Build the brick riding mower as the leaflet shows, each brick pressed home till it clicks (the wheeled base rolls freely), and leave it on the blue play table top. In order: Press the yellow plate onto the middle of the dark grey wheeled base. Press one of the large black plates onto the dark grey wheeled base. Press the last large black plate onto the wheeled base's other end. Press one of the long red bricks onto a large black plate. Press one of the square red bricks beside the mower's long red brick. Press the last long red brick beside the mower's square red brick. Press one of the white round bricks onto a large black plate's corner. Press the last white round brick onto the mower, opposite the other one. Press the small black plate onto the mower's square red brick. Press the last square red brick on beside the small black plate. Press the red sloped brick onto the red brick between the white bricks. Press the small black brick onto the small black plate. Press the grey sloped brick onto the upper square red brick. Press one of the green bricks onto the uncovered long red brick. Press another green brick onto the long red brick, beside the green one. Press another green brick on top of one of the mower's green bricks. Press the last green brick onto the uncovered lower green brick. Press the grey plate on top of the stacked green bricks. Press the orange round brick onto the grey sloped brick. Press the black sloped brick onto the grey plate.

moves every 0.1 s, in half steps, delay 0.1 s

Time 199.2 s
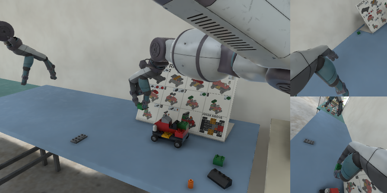C518 R496577451500600501433499574014t521533653i523579655m509556579e568514332 L370561505500600500435500424119t521514652i530370654m506370654e275523403

R610486428498474500500e533448423
R606492429498476502500e522460427
R594512437498478502500e511476439
R579532450498482500500
R546544469496490499500
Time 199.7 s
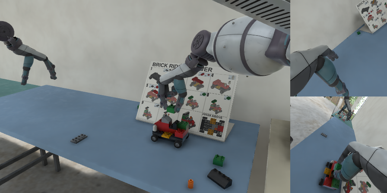C518 R522576433500600501418499558014t521533653i523579655m509556579e573505313 L370561505500600500435501424119t521514652i530370654m506370654e275523403

R517536489498496500500
R502520498498498500500
R500508500
hold
hold
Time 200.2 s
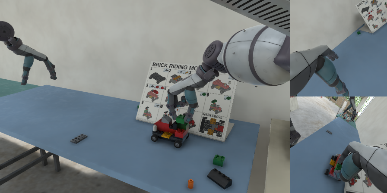C518 R526582431500600500416500555014t521533653i523579655m509556579e573507313 L370561505500600500435500424119t521514652i530370654m506370654e275523403

hold
hold
R498506500
R496514499500498500500
R496528499
R498536500500498498500
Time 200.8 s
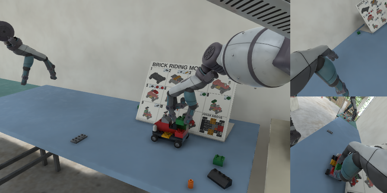C518 R526585431500600500416500554014t521533653i523579655m509556579e572508313 L370561505500600500435500424119t521514652i530370654m506370654e275523403

R500532500
R500520500
R500510500
hold
hold
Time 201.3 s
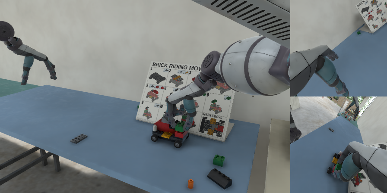C518 R526590431501600500416501554014t521533653i523579655m509556579e571510314 L370561505500600500435500424119t521514652i530370654m506370654e275523403

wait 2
R500500502
R499500504500498500500
R499502504t504520495i503482495
R500504502
R500506500
R500508500
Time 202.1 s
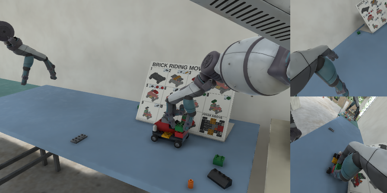C518 R526591431501600500415501553014t523533653i523579655m509556579e571511315 L370561505500600500435500424119t521514652i530370654m506370654e275523403

R500510500
R500510498
hold
R500504500t501515496i502485496
R500502502t500505499i500495499
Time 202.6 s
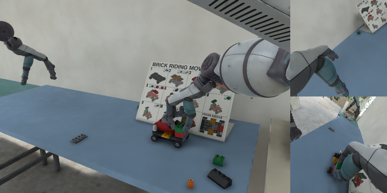C518 R525592431501600500415500553014t523534653i524580655m509556579e571511315 L370561505500600500435500424119t521514652i530370654m506370654e275523403

Rt500499500i500501500
hold
R502500500t500499500i500501500
hold
Rt501497500i500502500
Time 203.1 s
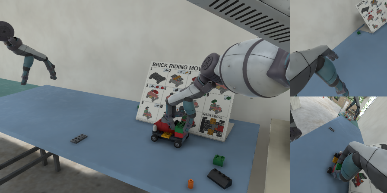C518 R526592431501600500415501553017t522531653i523582655m509556579e571511315 L370561505500600500435500424119t521514652i530370654m506370654e275523403

Ri500503500
hold
R500498502t499500500i499503500m500499506
R500488500t498501500m500500507e506488501
R502474498t498502500i499500499m500500507
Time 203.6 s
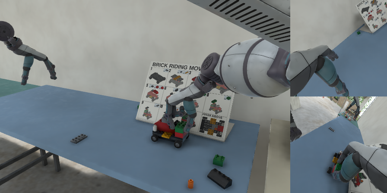C518 R525591431501600500415500553021t523529653i523585655m509555582e571510315 L370561505500600500435500424119t521514652i530370654m506370654e275523403

R521464498500498500500m500500507
R538464496m500499506
R538482494500498502500
R526502495m500500503
R513506499
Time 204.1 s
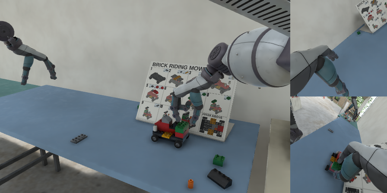C518 R532585430500600500414500552019t521531653i523585654m509554591e572507313 L370561505500600500435500424119t521514652i530370654m506370654e275523403

R504500501
hold
hold
hold
hold
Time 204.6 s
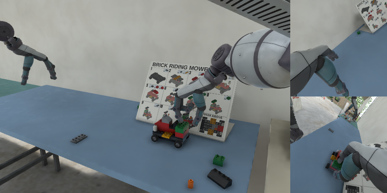C518 R533585430500600500414500552019t521531653i523585654m509554593e572507313 L370561505500600500435500424119t521514652i530370654m506370654e275523403

R500504500
R500506498
R500506498500498500500
R502506500
R500508500
R500512500
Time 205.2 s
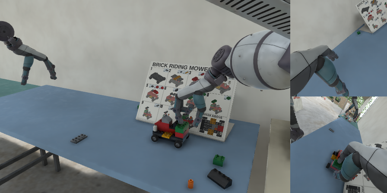C518 R533586430500600500414500551019t521531653i523585654m509554593e572508313 L370561505500600500435500424119t521514652i530370654m506370654e275523403

R500512500
R500512498
R502514498i500501501
R502518498
R501520496
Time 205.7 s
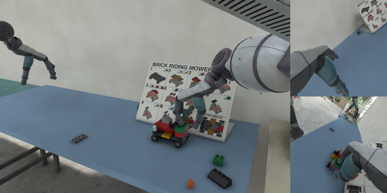C518 R533588430499600501414499551018t521531653i523584654m509554593e572509313 L370561505500600500435500424119t521514652i530370654m506370654e275523403

R501524494
hold
Ri499504501
hold
hold
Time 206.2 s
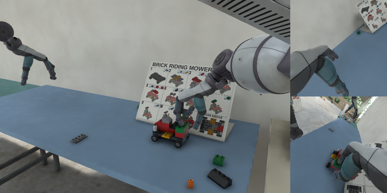C518 R533588431498600502414498551018t521531653i523583654m509554593e571509313 L370562505500600500435500424119t521514652i530370654m506370654e275523403

R501516496i499505501
R499510496
R498502498
R498496498
R498490498i500501501
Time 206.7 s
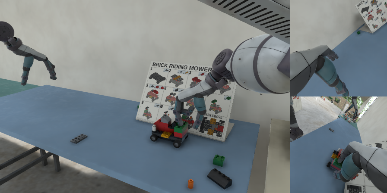C518 R533588430499600501414499551020t521531653i522588655m509554593e572509313 L370561505500600500435500424119t521514652i530370654m506370654e275523403

R498484500i500499500
R500488500i500497499e503488503
hold
hold
hold
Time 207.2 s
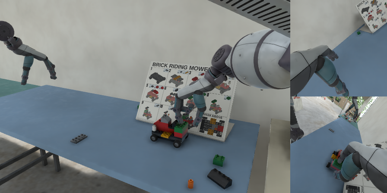C518 R533586430500600500414500551019t521531653i522586655m509554593e572507313 L370561505500600500435500424119t521514652i530370654m506370654e275523403

hold
hold
Lm500501500
Li497500500m500518500
Li494500500m501556481
Li493500499m502566457
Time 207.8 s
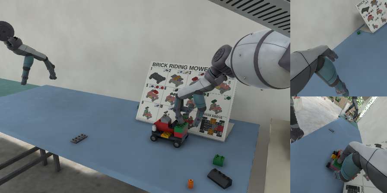C518 R533586430500600500414500551019t521531653i522586655m509554593e572507313 L370561505500600500435500424110t521514652i527371653m506395652e275523403

Li495500499m502551443
Lm502521459
hold
Lm500501494
hold
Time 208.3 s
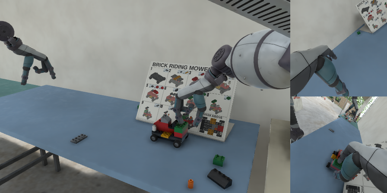C518 R533586430500600500414500551019t521531653i522586655m509554593e572507313 L370561505500600500435500424085t521514652i522371653m508445594e275523403

hold
R503488497500502500500 L512504509t500497501i499510502
R512476490500504500500 L529508519t500494501i499514502
R539468470500508500500 L555512537500504500500t500491501i500515501
R565470449500514500500 L577518550500506500500t500490500i500512500
R572476442500516500500 L583516551500504500500t500490500i500510500e532480597
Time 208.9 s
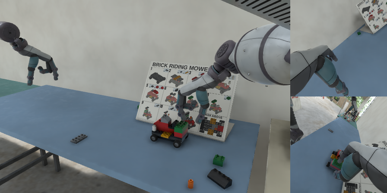C518 R539580426500600500416500555019t521531653i522586655m509554593e574502304 L379563511500600500434500425069t522506653i521387654m508446593e279521417

R569484446500516502500 L578516546500504500500t500489500i500510500e532480587
R565486447500516502500 L574516543502504498500t500489500i500511500
R565486447500516500500 L575518541502504498500t500489500i500511500
R567486447500516500500e500462445 L577518540500504498500t500489500i501511500
R569486446500516500500 L583518541500506498500t500489500i500505500
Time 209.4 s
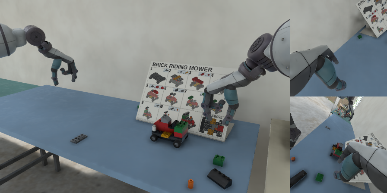C518 R557575411500600500426500567019t521531653i522586655m509554593e574493287 L400568523499600500431499428044t522489653i521403654m508446593e293523437

R572486444500516500500 L596522540500506498500t500489500i500504500
R570486444500516500500 L604524537502506498500t500501500i499500500
R555490455498512500500 L616526532502506498500t500496499i501508499m500500499
R537492471498508500500 L623526527502506500500t500501500i500501500m501500500
R517496487 L627528520502506500500t500495500i500501500
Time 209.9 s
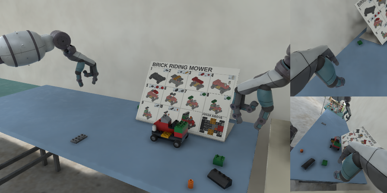C518 R574572398500600500435500576019t521531653i522586655m509554593e572486276 L427574533500600499427499432031t522480653i522411654m508446592e320537450

L628528512502506498500t500496501m500500501
L629528502502506498500t500499500
R500500500 L626526495502508498500t500489499i501511499m500500498
L626528485502508498500t500499500i500499500m500499500
L626528479500506498500t500494500i500503500m500500499
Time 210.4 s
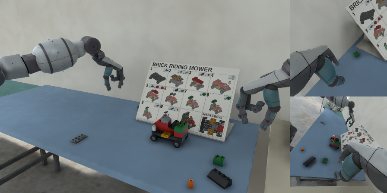C518 R575572397500600500436500577019t521531653i522586655m509554593e572485275 L461581535500600500423499437022t522473653i523415654m509446592e350545456

L618530475500504498500t500503501i499494501m500500501
L604530476502504498500t500502500
L569532483
L535528491i500499500
L509518496
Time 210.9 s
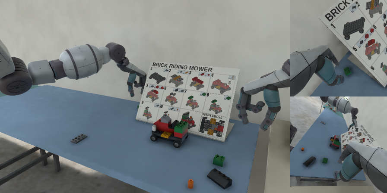C518 R576572397500600500436500577019t521531653i522586655m509554593e572485275 L487589530500600500421500439026t521474653i522409655m509446593e370549456

L501508496500502498500
hold
L500500500500500500500
hold
hold
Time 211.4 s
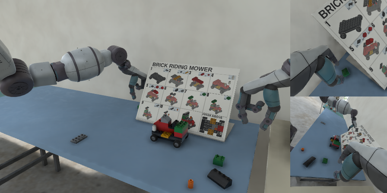C518 R575572397500600500436500577019t521531653i522586655m509554593e572485275 L488591529500600500420500440026t521474653i522409655m509446593e370550455

hold
L502512500
L506526501
L510546500
L512554503
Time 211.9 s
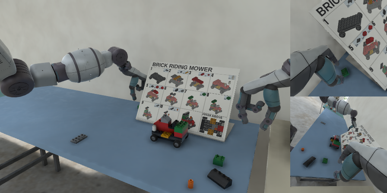C518 R575572397500600500436500577019t521531653i522586655m509554593e572485275 L489595530500600500420500440026t521474653i522409655m509446593e371551454

L506550501
L502532500
L500516498
hold
hold
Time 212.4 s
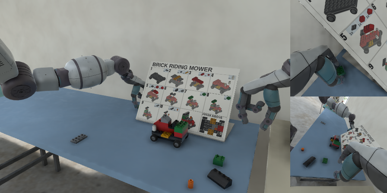C518 R575572397500600500436500577019t521531653i522586655m509554593e572485275 L490604530500600500420500440026t521474653i522409655m509446593e373552453

hold
hold
L500504502
L500508500
L500510500
L500508500
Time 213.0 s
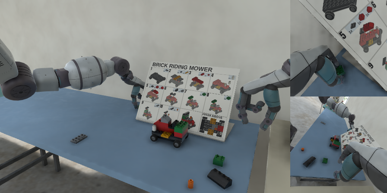C518 R575572397500600500436500577019t521531653i522586655m509554593e572485275 L490605530500600500420500440026t521474653i522409655m509446593e373553452

L500508500
L500508500
L500510500
L500500500
hold
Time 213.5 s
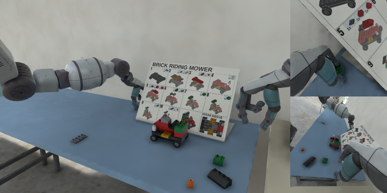C518 R575572396500600500436500577019t521531653i522586655m509554593e572485275 L490606530501600500420501440026t521474653i522410655m509446593e373553452

hold
hold
hold
hold
L500494502
L501488504t500498500i500502500
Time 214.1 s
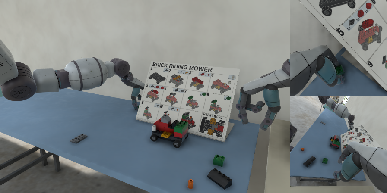C518 R575572397500600500436500577019t521531653i522586655m509554593e572485275 L490606530500600500420500440026t521474653i522409655m509446593e373553452

L501490504t500495500i501506500
Lt500491500i501509500
Lt500490500i501511500
Lt500490500i501505500
Lt500499499i500503499
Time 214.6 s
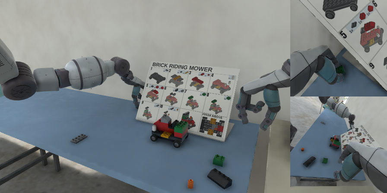C518 R575572397500600500436500577019t521531653i522586655m509554593e572485275 L490604531500600500420500440014t521466654i523418655m509446593e373552453

L500500500t501492498i502510497m500500497
Lt502486495i503518494m500501496
Lt502482495i503519494
Lt502481495i502519495m500500496
Lm500500496
